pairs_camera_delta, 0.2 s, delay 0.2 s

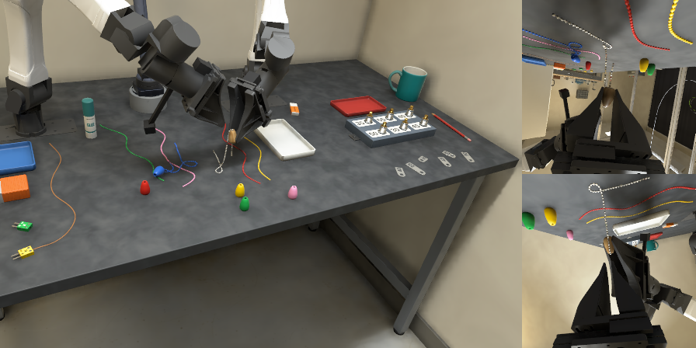R -89 -111 935, 74 35 57, -31 -57 76, 9. L -57 -83 981, -56 76 -34, 81 39 -45, 19. Camera 582, 12 -81 -57

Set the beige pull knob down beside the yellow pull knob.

R: position x=-92 y=+25 z=-54 rotation rx=-2.1 ry=+19.4 rz=+19.7 grip=+19 | L: position x=-2 y=+5 z=+0 rotation rx=+9.2 ry=+18.6 rz=-9.8 grip=-1
